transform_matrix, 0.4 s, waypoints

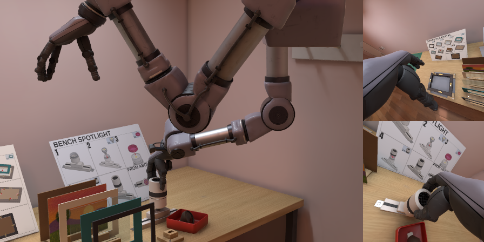R 391 -346 134, 1 1 -100, 59 -81 -1, 51, tips 16 14 124, 23 80 125, 5 80 125, -12 43 56, -28 40 50. L 511 94 534, 0 0 -100, -100 0 0, 96, tips 15 12 123, 26 -105 124, 5 -106 125, -16 -106 122, -40 -102 103. Base. Camera 119 1152 632, 12 -97 -19, -99 -13 -1
right matrix: 0.807 0.590 0.005 0.391 0.590 -0.807 0.011 -0.346 0.011 -0.006 -1.000 0.134; gripper: 0.051; thumb: 0.016 0.014 0.124; index: 0.023 0.080 0.125; middle: 0.005 0.080 0.125; ring: -0.012 0.043 0.056; little: -0.028 0.040 0.050
left matrix: 0.000 -1.000 0.001 0.511 -1.000 0.000 0.001 0.094 -0.001 -0.001 -1.000 0.534; gripper: 0.096; thumb: 0.015 0.012 0.123; index: 0.026 -0.105 0.124; middle: 0.005 -0.106 0.125; ring: -0.016 -0.106 0.122; little: -0.040 -0.102 0.103
base: 0.000 0.000 0.000

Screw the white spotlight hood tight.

right matrix: 0.972 -0.234 -0.001 0.390 -0.234 -0.972 0.010 -0.347 -0.003 -0.010 -1.000 0.134; gripper: 0.036; thumb: 0.018 0.046 0.117; index: 0.022 0.062 0.122; middle: 0.005 0.063 0.121; little: -0.027 0.039 0.051
left matrix: -0.001 -1.000 0.000 0.511 -1.000 0.001 0.000 0.093 0.000 0.000 -1.000 0.534
